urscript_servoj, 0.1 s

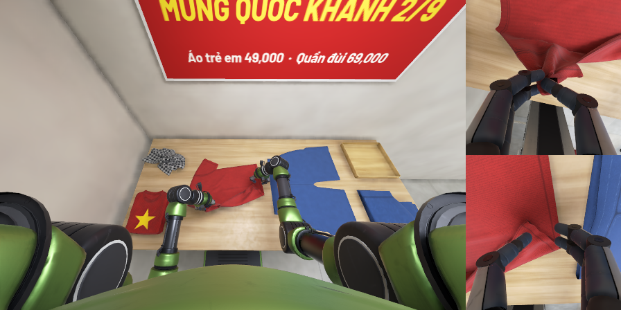R joints 2 5 79 40 -87 84, 489 -164 872, 1 0 -100, 1 -100 0, 33, tips 0 -26 145, 12 25 147, -12 24 147. L joints -3 -25 123 39 -87 105, 313 140 964, 0 0 -100, 18 -98 0, 0, tips 0 5 141, 12 -7 144, -12 -6 144. Torso joints 796. Base. Head 0 57. Camera 102 0 1788, 54 0 -84, 0 -100 0
servoj([0.0366, 0.0869, 1.3843, 0.7018, -1.5191, 1.4626]) # right
rq_move(188) # right
set_thumb([0.000, -0.026, 0.145]) # right
set_index([0.012, 0.025, 0.147]) # right
set_middle([-0.012, 0.024, 0.147]) # right
servoj([-0.0516, -0.4423, 2.1390, 0.6763, -1.5150, 1.8294]) # left
rq_move(255) # left
set_thumb([0.000, 0.005, 0.141]) # left
set_index([0.012, -0.007, 0.144]) # left
set_middle([-0.012, -0.006, 0.144]) # left
set_torso([0.796])
set_base([0.000, 0.000, 0.0000])
set_head([-0.0002, 1.0009])

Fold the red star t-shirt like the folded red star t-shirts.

servoj([-0.0795, -0.5180, 2.1514, 0.6760, -1.4498, 1.8121]) # left
set_thumb([0.000, -0.015, 0.128]) # left
set_index([0.012, 0.012, 0.135]) # left
set_middle([-0.012, 0.012, 0.134]) # left
